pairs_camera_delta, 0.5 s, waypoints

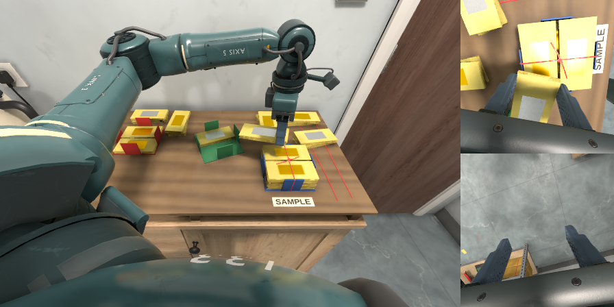R 455 260 79, 1 70 71, 9 -71 70, 76. L 132 -53 493, 8 73 68, -31 67 -68, 55. Base. Head 35 45. Camera 1279, 0 -71 -71

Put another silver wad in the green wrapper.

R: position x=+0 y=+0 z=+0 rotation rx=+0.0 ry=+0.0 rz=+0.0 | L: position x=-100 y=-26 z=+48 rotation rx=+0.4 ry=-21.7 rz=-25.7 grip=-3 | base forward=+0 left=+0 turn_left=+0.0
